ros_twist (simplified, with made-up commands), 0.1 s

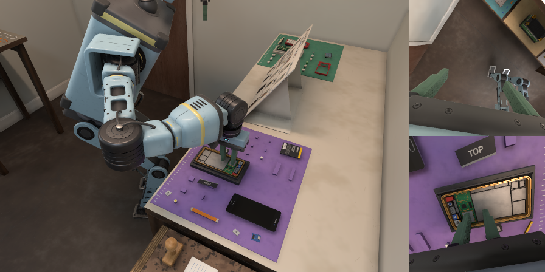R 415 -417 30, 2 -1 -100, -89 46 -2, 24. L 344 430 209, 0 0 -100, 0 -100 0, 110. Base. Camera 333 -1022 689, 0 74 -68, 100 0 0

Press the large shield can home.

right_twist: {linear: {x: 0.000, y: 0.000, z: 0.000}, angular: {x: 0.00, y: 0.00, z: 0.00}}
right_gripper: {position: 0.025}
left_twist: {linear: {x: 0.000, y: 0.000, z: 0.000}, angular: {x: 0.00, y: 0.00, z: 0.00}}
left_gripper: {position: 0.110}
cmd_vel: {linear: {x: 0.000, y: 0.000}, angular: {z: 0.00}}
